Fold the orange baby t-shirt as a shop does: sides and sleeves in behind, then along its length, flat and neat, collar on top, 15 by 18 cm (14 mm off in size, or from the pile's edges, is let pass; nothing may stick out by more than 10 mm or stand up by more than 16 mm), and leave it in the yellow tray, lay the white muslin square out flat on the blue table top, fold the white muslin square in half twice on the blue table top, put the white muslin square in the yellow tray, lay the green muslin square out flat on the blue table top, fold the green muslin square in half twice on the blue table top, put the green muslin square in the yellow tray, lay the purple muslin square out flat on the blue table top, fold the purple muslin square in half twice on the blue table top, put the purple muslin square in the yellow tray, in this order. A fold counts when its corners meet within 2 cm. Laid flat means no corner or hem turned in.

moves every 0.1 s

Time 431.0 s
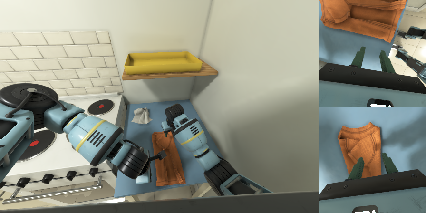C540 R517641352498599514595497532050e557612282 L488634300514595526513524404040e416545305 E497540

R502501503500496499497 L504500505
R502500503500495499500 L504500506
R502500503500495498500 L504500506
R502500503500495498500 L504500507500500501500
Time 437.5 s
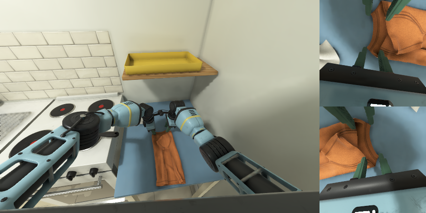C540 R512652371475597502487495599032e553596297 L491652366520598508514505401031e437570305 E497540

hold
R500500500
hold
R500501500500500500503 L500500500500500500503
R501501501501499501500 L500501501501500501500
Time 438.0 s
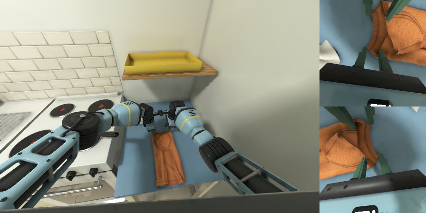C540 R512652371475597502487495599033e552596297 L491652366520598508514505401031e437570305 E497540

R501502503502499502503 L500503503502500502504
R502505504503500502500 L500505504502500502500
R503506504503500502500 L500506505502500502500
R503507503502500502500 L499507504502500502500
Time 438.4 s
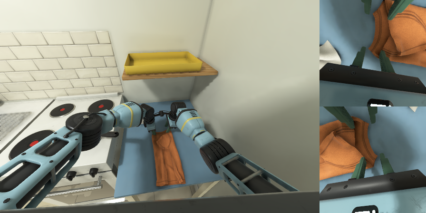C540 R513654372473596505486491599038e553597296 L491654368517598511514508401038e440571304 E497540

R501507502 L499508502
R500509501501500501500 L499509500501500501500
R499508501 L500509500
R500507500 L500507500
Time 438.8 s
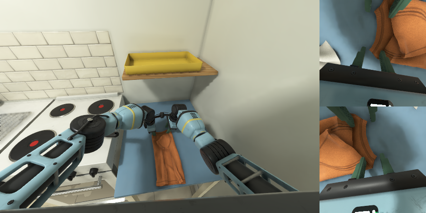C540 R513657373471596506486489598038e554597296 L490657368516598512513510401038e442573303 E497540

R500505500 L500506500
R500504500 L500504500
hold
hold
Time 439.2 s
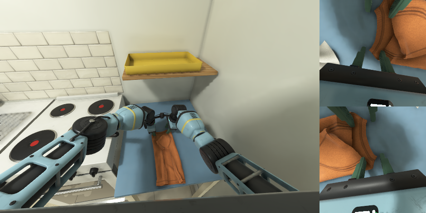C540 R513658373471596506486489598038e553597297 L490658369516598512514510401038e443574303 E497540

R501503498499500499500 L501504499499500500500
R501503497 L501504497499500501500
R502503495498500500500 L502504494498500501500
R502503493497500500500 L502504493498500501500
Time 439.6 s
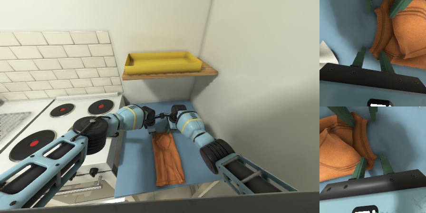C540 R514658372472596505486491599038e553597296 L491658368515598510514508401038e444574303 E497540

R503504492497500499500 L503504492497500501500
R503504492497500499500 L503505491497500502500
R503503491497500500500 L503505490497500502500
R503503491497500500500 L503504490497500502500
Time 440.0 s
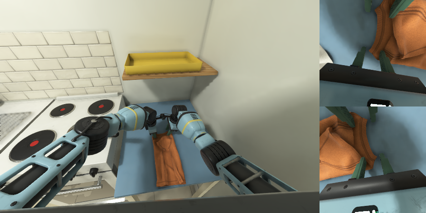C540 R514659369472596501486495599038e554599295 L492659365513599507514505401038e445574303 E497540

R502503492497500499500 L502504491497500502500
R502503493497500499500 L502504492497500501500
R501503494 L502504494498500501500
R501503495498500500500 L501504495498500501500e504499500
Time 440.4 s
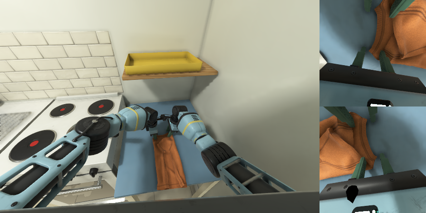C540 R515659366473596497486499599038e555600295 L492659362511599502514501401038e446574303 E497540

R501503496 L501504496e503498500
Le501500499
hold
hold
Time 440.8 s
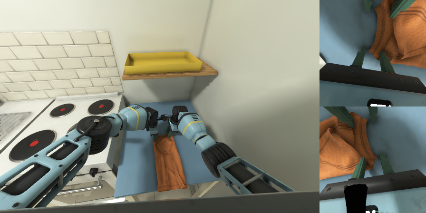C540 R515659365473596496486500599038e555600295 L492659361510599501514500401038e446573303 E497540

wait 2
R500503498 L501503497
R501503497499500500500 L501503496499500500500
R501502495498500499500 L501503495498500500500
R501502494498500499500 L501503494498500501500
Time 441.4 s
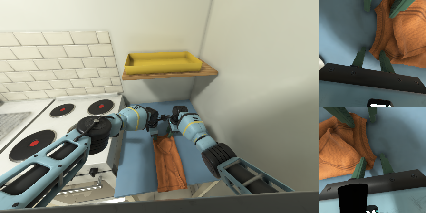C540 R516659364473596495486501599038e555600294 L493659360510599500514498401038e446573303 E497540

R501502493498500500500 L501502493498500501500
R501502494498500500500 L501502493498500500500
R501502495498500500500 L500502494498500500500
R501501496498500500500 L500501495
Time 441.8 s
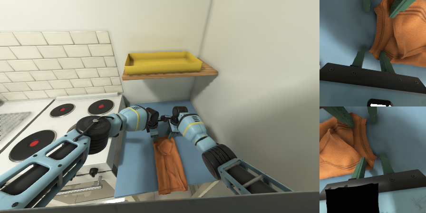C540 R516659362473596492486504599038e556602293 L493659357510599497514495401038e446573303 E497540

R501501497
hold
L500501499499500500500
hold
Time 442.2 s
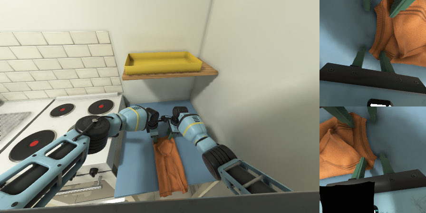C540 R516659361473596491486505599038e556602293 L493659357509599496514495401038e445573303 E497540

hold
hold
hold
L501502500
hold
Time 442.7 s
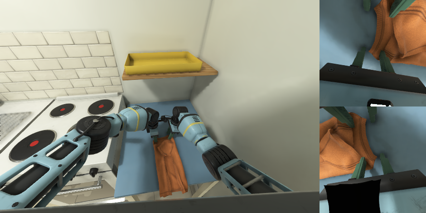C540 R516659361473596491486505599038e556602293 L493659357509599496514494401038e446573303 E497540

hold
R500501499500500500495 L501502498500500500495
R500501498500500500489 L501502497500500500489
R501501497 L501502496
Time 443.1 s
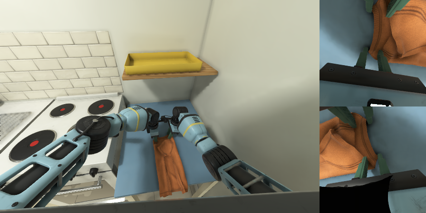C540 R516659361473596492486505599027e556602293 L493660356509599496514494401027e445573303 E497540

R501502497500500499495 L500502497500500500493
R501502497 L500502497
R500502497500500500493 L500502498500500500496
R500502496 L500502497
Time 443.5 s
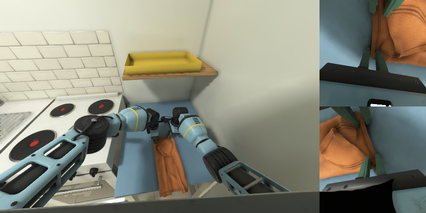C540 R516659360474596492486505599015e557604292 L494659355509599495514494401016e444573303 E497540

R500502497500500500495 L500503497500500500493
R501502497 L500503496
R501502497499500500496 L500503497501500500497
R500502497 L500503497
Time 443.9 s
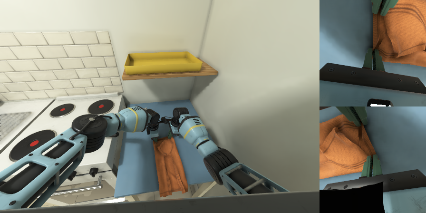C540 R517659358474596491486505599004e557605291 L494659354509600496514495401005e443572304 E497540

R500502497500500500495 L500503497
R500502496 L500503496
R501502496 L500503496
hold
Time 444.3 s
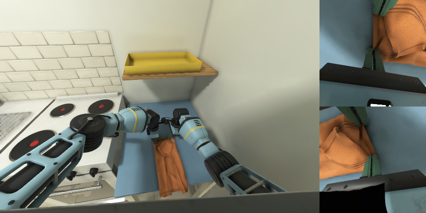C540 R517659357474596492486505599002e558606289 L494659353509600496514495401005e441572304 E497540

hold
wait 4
R500500499501500500500 L500500498
R500496498 L500497497501500500500
R500492497502500500500 L500493497503500500500
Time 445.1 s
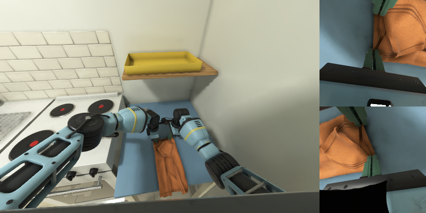C540 R517658356474596493486504599002e558607288 L494658351509600497514496401004e440571304 E497540

R500489498504500501500 L500489497504500500495
R501489497504500501500 L500488497504500499500
R501489496503500501500 L500488497503500499500e491485503
R500490497503500500500 L500490497502500500500
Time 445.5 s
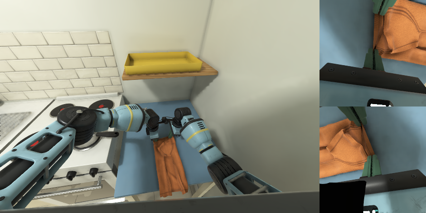C540 R517653355472596498486498599002e561610285 L494653351510599503514502401003e435565306 E497540

R500494498502500500500 L500492498502500500500
R500498499 L500497498
R500499500
hold
hold
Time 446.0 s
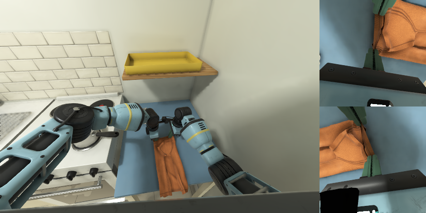C540 R517652355473596499486497599002e561611285 L494652350510599504514503401003e434563306 E497540

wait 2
R500498500 L500499500
R500496501501500500500 L500497500501500500500
R500494501 L500494500
R501493501501500500500 L500493500502500500500
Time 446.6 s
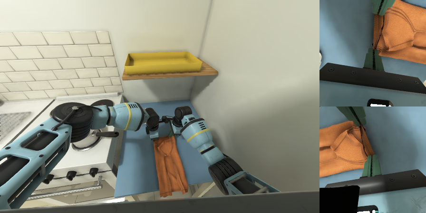C540 R517650355473596500486496599002e562611285 L494651350510599505514504401003e433562306 E497540

R500492501502500501500 L500492501502500499500
R500493501 L500492501
R500495501501500500500 L501494500
R500495501 L501496500501500500500
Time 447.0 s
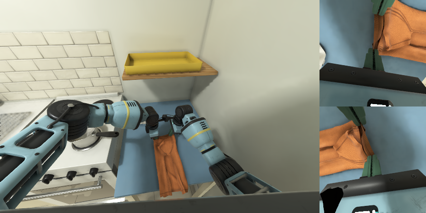C540 R517647355472596502486493599002e562611285 L494647350511599507514506401003e432560307 E497540

R500497500 L500498500
hold
L500500500
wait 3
L500500500
L500499500
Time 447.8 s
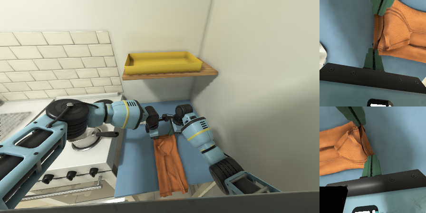C540 R517646355472596503486493599002e562611285 L494646350511599508514507401003e431559307 E497540

hold
hold
hold
R500500502 L499501502
R500500504 L499501504
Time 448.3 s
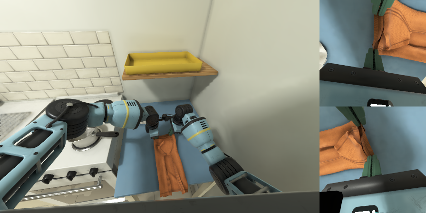C540 R517646356472596503486493599002e562610285 L494646351511599508514507401003e431559307 E497540

R499500506 L499500506
R499500507 L499500507
R499500508 L499500507
R499500508 L499500507
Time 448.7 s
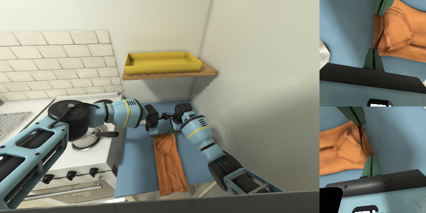C540 R517646359472596502486493599002e561608287 L494646353511599508514507401003e432560306 E497540

R499500506 L499500506
R500501504 L499501505
R500500503 L500500503
hold
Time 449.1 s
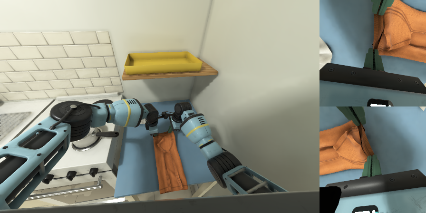C540 R516646361472596502486493599002e561607289 L494646355511599508514507401003e433561306 E497540

hold
hold
R501497496501500500500 L501497497501500500500
R502494493502500500500 L502494494502500500500
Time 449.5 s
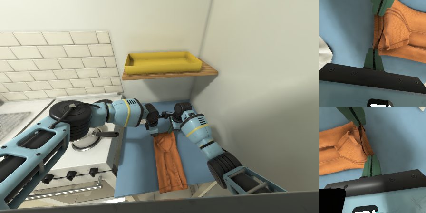C540 R517645360472596504486492599002e561607288 L494645355511599509514508401003e433560306 E497540

R503492490503500500500 L502491491502500500500
R503491488503500501500 L503490488503501500500
R503491486503500501500 L503490486503501501500e494484501
R503491485503500500500 L503491485503500501500e495483501
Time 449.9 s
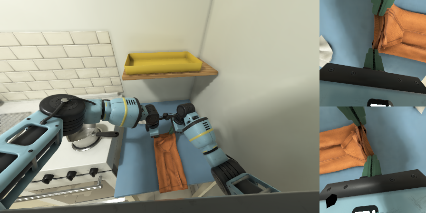C540 R518641354471595508486487598002e564612284 L495641350510599514513512402003e430555307 E497540

R504492482503500500500 L503492482504500500500
R504492480504500501500e506514481 L503493480504500500500
R503493478504499501500 L503493478504500500500
R503494477504500501500 L503494477505500500500
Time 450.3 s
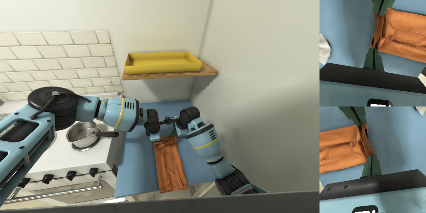C540 R519638347470595513486482597002e567617276 L496638342510598519513518402003e427549307 E497540

R503497476505500500500 L503497476505500500500
R503499476505500500500 L504497476505500499500
R503499477505500501500 L504499477504500499500e500493500
R504500478504500501500 L503500478504501500500
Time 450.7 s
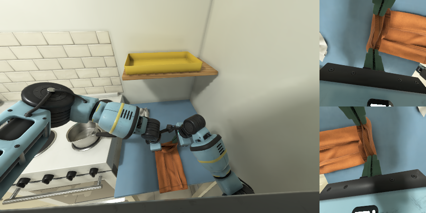C540 R521637335469593521487474596002e571622266 L498637331511596527514525404003e426546307 E497540

R503501479504500501500 L503500479504501500500
R502501481504500500500 L503501480505500500500
R502501483504500500500 L502502482504500500500
R502502485503500500500 L502502485503501500500
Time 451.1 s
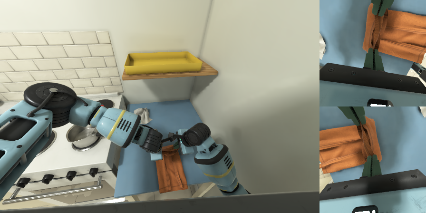C540 R522638327469591526487468594002e575626257 L499638323512594533513531406003e427546307 E497540

R502502487503500501500 L502502488503500499500
R502502490 L501501490503500499500
R501501494501499500500e500502491 L501501494
Re498501496
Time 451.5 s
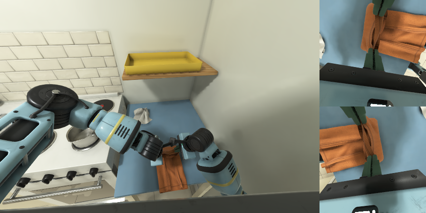C540 R522638324468590529486466593002e577627252 L499638319513592536513534407003e428547307 E497540

hold
hold
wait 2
R501500501 B499500500
R501500503 L500500502 B498501500
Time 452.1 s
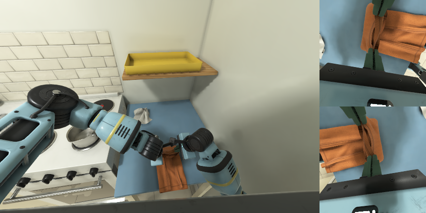C540 R522638324468590528486466593002e577627252 L499638319513593536513534407003e428547307 E497540

R501500504500501500500 L501500504 B496501501
R501500505 L502500505 B495501501
R502500506 L502500506 B493502501
R504500508 L503500508 B492502502
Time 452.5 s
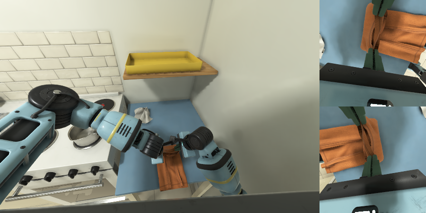C540 R523639326468591528487466593002e577627253 L500639322513593535513534407003e428547307 E497540

R504500509 L503500510500501500500 B490502502
R504500510 L504500511 B489502502
R504500511501501500500 L504500511 B488503502
R504499512 L504500512e506497501 B487503503
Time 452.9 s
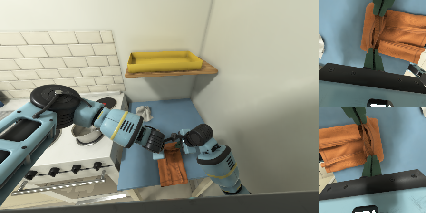C540 R525639330469590529487466593002e577626256 L502639326513593535512534407003e429548307 E497540

R504500513500501500500 L504500514500501500500 B486503503
R505500514 L505499515 B486504503
R506499515 L506499515 B485504503
R506500515 L505500515501501500500 B484504503
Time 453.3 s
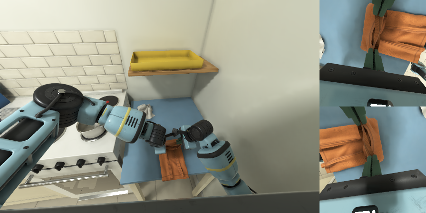C540 R527638336469590529488466593002e577624260 L504638332513593535511534406003e432547307 E497540

R506500515500501500500 L505500515 B484503503
R506500515 L506500516 B484504504
R506500515 L506500516 B483504504
R506500515500501500500 L505500516500501500500 B483504503
